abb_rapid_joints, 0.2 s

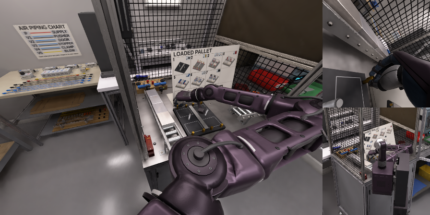R joints 82 138 -98 120 113 -25 -49, 231 -510 47, 29 -22 -93, 95 15 26, 4, tips 12 32 105, 21 49 106, 5 47 105, -9 36 47, -18 35 43. Torso joints 621. Base. Head -60 43. Camera 90 -75 447, 36 -63 -68, -87 -50 0
MoveAbsJ [82.4,138.3,-97.7,120.0,113.4,-25.2,-48.7], vmax, fine, tool0;
g_MoveTo 3.5;
Set_thumb [12.4,31.7,105.2];
Set_index [20.7,49.0,106.1];
Set_middle [5.1,46.6,104.8];
Set_ring [-8.8,36.2,46.7];
Set_little [-18.3,34.8,43.0];
Set_torso [620.8];
Set_base [0.0,0.0,0.0];
Set_head [-60.2,43.0];

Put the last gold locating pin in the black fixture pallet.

MoveAbsJ [82.6,138.0,-98.4,119.8,113.1,-24.7,-48.8], vmax, fine, tool0;
g_MoveTo 0.0;
Set_thumb [15.4,39.7,102.2];
Set_index [18.7,41.1,103.4];
Set_middle [5.1,45.0,104.0];
Set_ring [-8.8,36.2,47.7];
Set_little [-18.0,34.7,43.0];
